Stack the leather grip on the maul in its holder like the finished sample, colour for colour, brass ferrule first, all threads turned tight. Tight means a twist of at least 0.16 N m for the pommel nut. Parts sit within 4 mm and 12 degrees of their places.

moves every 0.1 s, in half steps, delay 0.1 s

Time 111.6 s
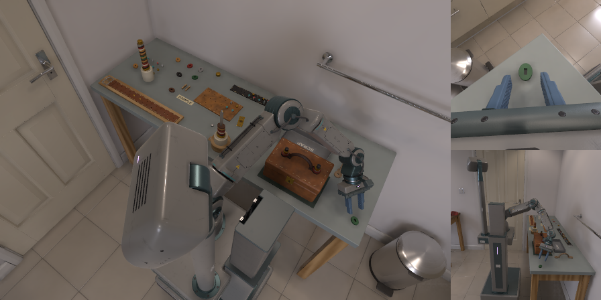C555 R636767363522579442407499463044e550670404

hold
hold
hold
R506516485
R512534472
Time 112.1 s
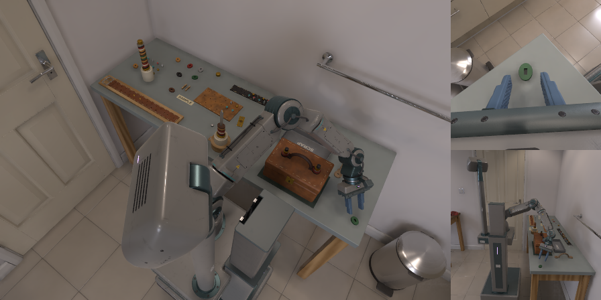C555 R636767363523579443407500463044e550670404

R516546465
R514544471
R510536480
R505526489
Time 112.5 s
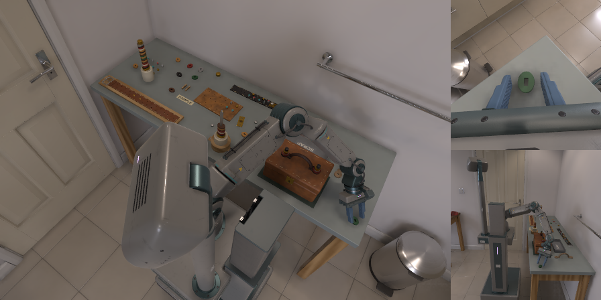C555 R638776357522579443407500463044e555676402

R501512496
hold
hold
R500502500500500500478
hold
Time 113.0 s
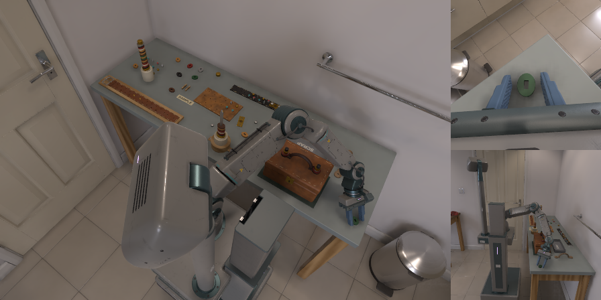C555 R639778356522579443407500463044e556678401

hold
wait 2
R498502499500502500492
hold
hold
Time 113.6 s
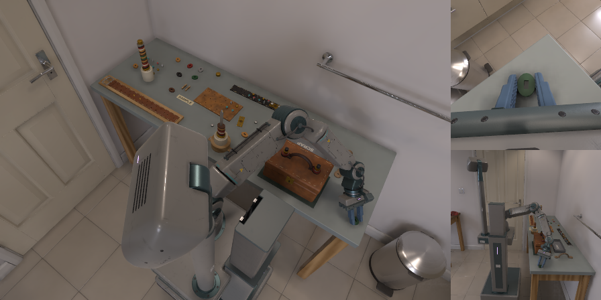C555 R639778356523579443407500464027e556678401

R496476507500500500490
R492450514e478466506
R479428523500496500500e461448512
R465424528500494500500
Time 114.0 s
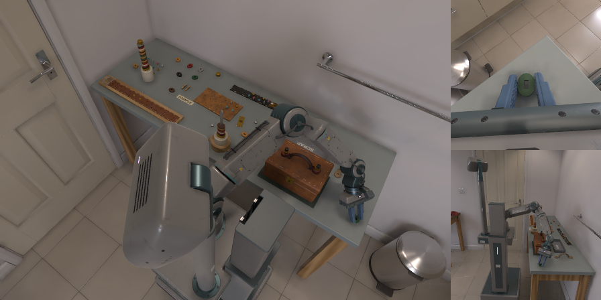C555 R638774357523579443407500464027e554675402

R449420536500492500500
R440418540500492500500
R434420544499490502500
R434420544499490502500
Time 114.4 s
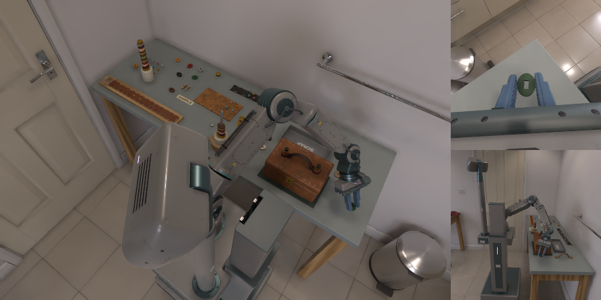C555 R629758364526579444409501459027e541660405

R432424546500490500500
R430428545500490500500
R426434550500488500500
R426436552499488502500
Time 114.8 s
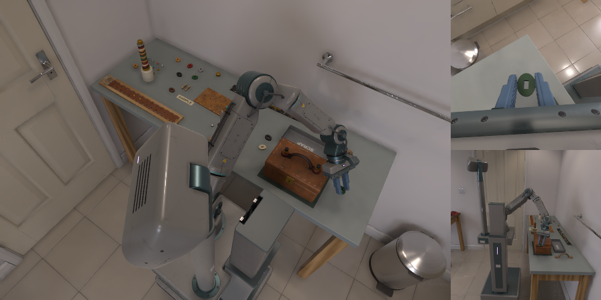C555 R615742374530579446413501452027e524646405

R421440553499488502500
R419448555500488500500e413456478
R416462556500486500500e416464479
R411476561500486500500
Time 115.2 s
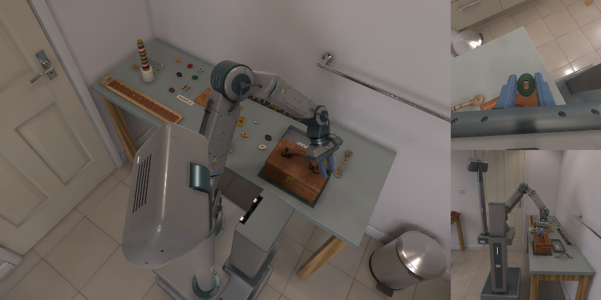C555 R599729385535579450417500443027e506635400

R411484561499486502500
R409486562499484502500
R409488562500484500500
R409488562500486500500
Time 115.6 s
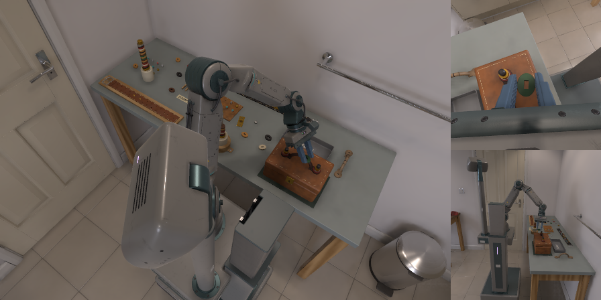C555 R581725398540579454424500435027e491629395

R408488564500486500500
R409488562500484500500
R409488562500484500500
R410488565499486502500
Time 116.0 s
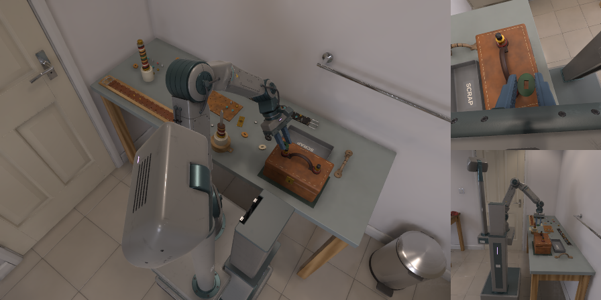C555 R561722411545579458432501427027e480625388

R409488567499486502500
R408488564500484500500
R407486562500484500500e461502491
R408486564500484500500
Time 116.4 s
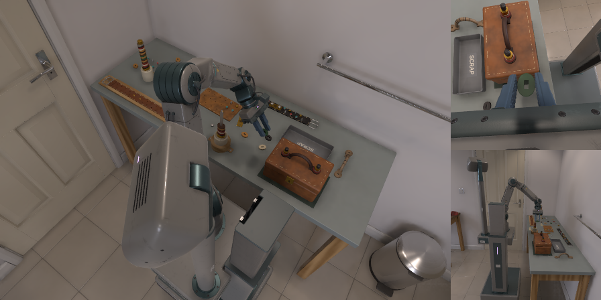C555 R543720424550579463440500420027e473624384

R410488565500486500500
R410488563500486500500
R413488559500486500500
R423490554500486500500
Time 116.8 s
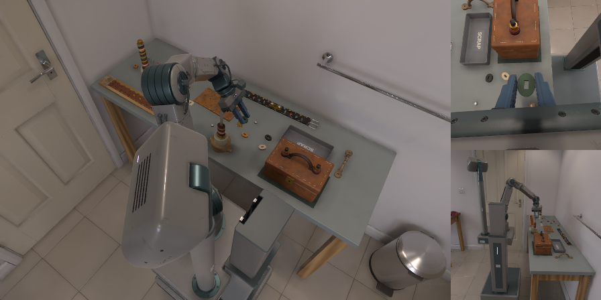C555 R524717437553579469449500414027e466625384

R443494541500490500500
R464494526500494500500
R482496512
hold
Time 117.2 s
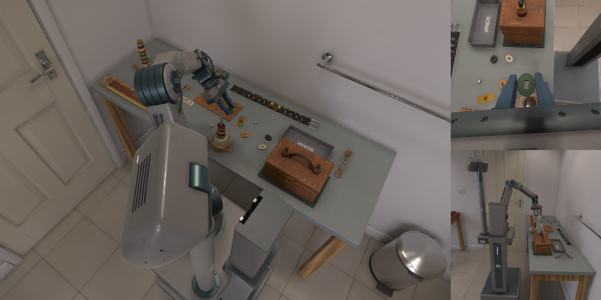C555 R511715446556578473456500410027e461627386

hold
hold
hold
R488504505500498500500
R478508513
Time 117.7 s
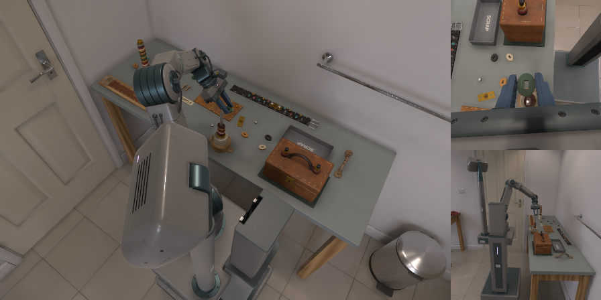C555 R510715447556579473456500410027e461628386

R474508514500498500500
R478506511
R486504507
R490502506500498500500
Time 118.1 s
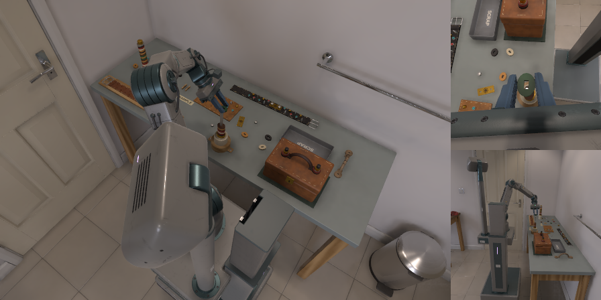C555 R505716449556579474457500410027e459629387

R495506503
R500510500
R501512498
R500510500
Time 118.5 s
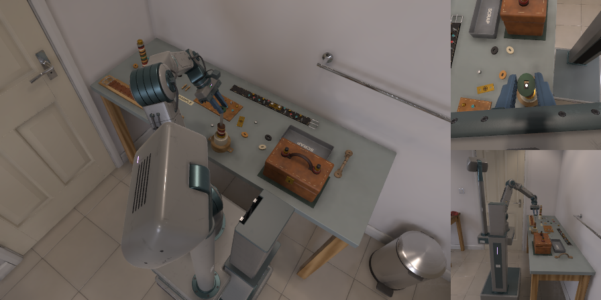C555 R505718449556578474458500409027e458630388

R500506500
hold
hold
hold
R500508500
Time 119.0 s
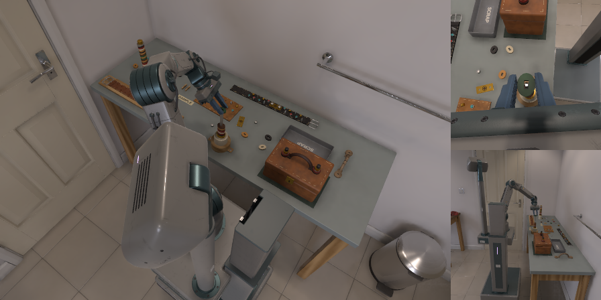C555 R505719449556578474458500409027e458630389

R500518500
R500530500
R500540500
R500556500
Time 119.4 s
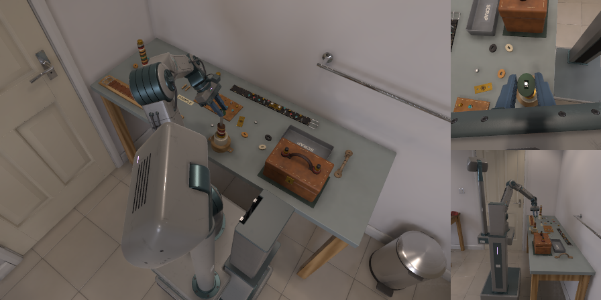C555 R505723449556578474458500409027e457631390

R500568500
R500568500
R500560500e480528528
R500542500
